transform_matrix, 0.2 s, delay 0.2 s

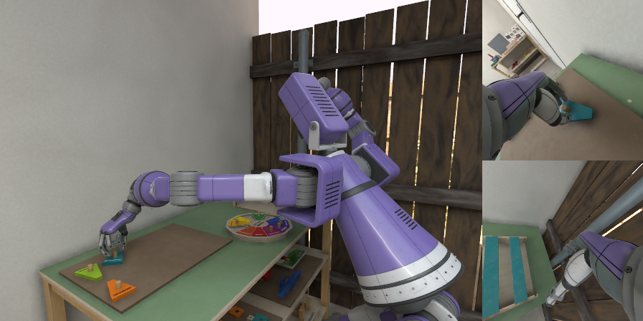R 474 -409 436, 0 0 -100, 87 -50 0, 96, tips 15 -12 123, 21 106 124, 4 106 125, -13 107 122. L 587 548 45, 0 0 -100, 3 -100 0, 26, tips 15 -27 125, 23 -68 125, 6 -67 126, -10 -40 66. Base. Camera -342 800 469, 74 -66 -14, -67 -74 -2
right matrix: 0.497 0.868 -0.001 0.474 0.868 -0.497 -0.003 -0.409 -0.003 0.000 -1.000 0.436; gripper: 0.096; thumb: 0.015 -0.012 0.123; index: 0.021 0.106 0.124; middle: 0.004 0.106 0.125; ring: -0.013 0.107 0.122
left matrix: 0.999 0.033 -0.003 0.587 0.033 -0.999 0.001 0.548 -0.003 -0.001 -1.000 0.045; gripper: 0.026; thumb: 0.015 -0.027 0.125; index: 0.023 -0.068 0.125; middle: 0.006 -0.067 0.126; ring: -0.010 -0.040 0.066
base: 0.000 0.000 0.000

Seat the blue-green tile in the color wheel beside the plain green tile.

left matrix: 0.999 0.033 -0.002 0.587 0.033 -0.999 0.001 0.548 -0.002 -0.001 -1.000 0.037; gripper: 0.010; thumb: 0.015 -0.035 0.125; index: 0.023 -0.059 0.126; middle: 0.006 -0.057 0.126; ring: -0.010 -0.040 0.065
